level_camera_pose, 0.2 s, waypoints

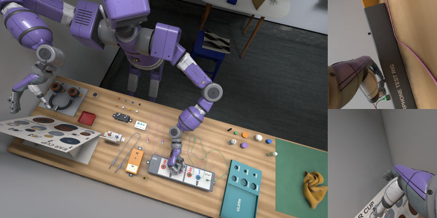R -489 574 228, 7 63 -78, -98 -12 -18, 96, tips 15 -12 123, 21 106 124, 4 106 125, -13 107 122. L 138 902 -6, 58 32 -75, 77 9 63, 0, tips 15 -36 107, 19 -55 110, 6 -45 63, -10 -43 56. Base. Camera 961, 4 92 38, 100 -5 0
R378644307507563422402488482096t500500500i500500500m500500500r500500500 L535726249558532425577509563000t500500500i500500500m500500500r500500500 B500500500

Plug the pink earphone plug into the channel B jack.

R378643307 L534725249558532425577509563003t500502500i499498500
